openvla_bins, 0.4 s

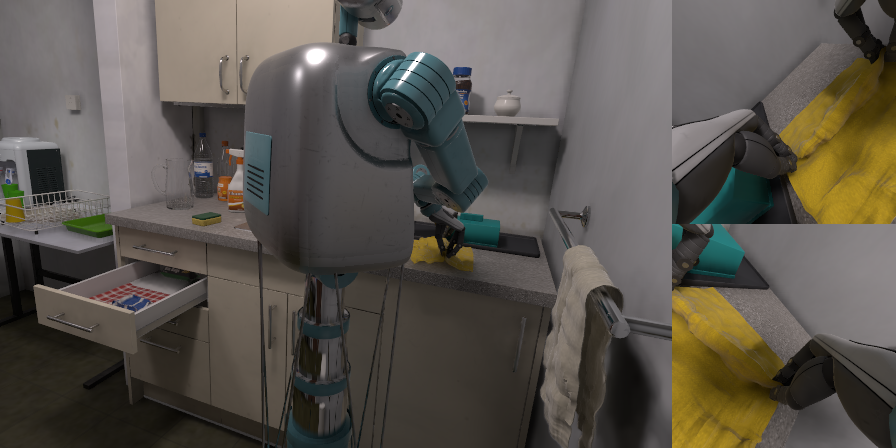R 335 84 1225, -2 97 25, 99 6 -15, 0, tips 14 34 125, 21 48 125, 3 48 126. L 372 37 1419, -2 97 23, -94 -10 33, 0, tips 14 -40 125, 21 -46 124, 4 -50 126. Base. Camera 706, 5 -97 -25

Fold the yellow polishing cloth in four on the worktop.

128 127 128 128 128 128 0 128 128 128 128 128 128 128 128 128 128 126 127 128 128 128 0 128 128 128 128 128 128 128 128 128 128 128 128
